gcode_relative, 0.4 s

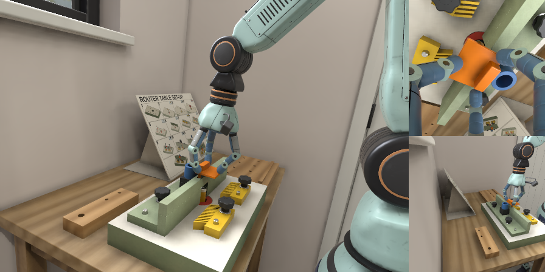R 311 -49 112, 8 1 -100, 99 -8 8, 50, tips 0 -27 145, 32 15 147, -33 17 147. Base. Camera 167 481 312, 29 -93 -23, -94 -32 10

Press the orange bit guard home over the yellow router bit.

G91 G1 X0.6 Y-0.1 Z-6.2 A0.0 B0.0 C0.0 S34.9
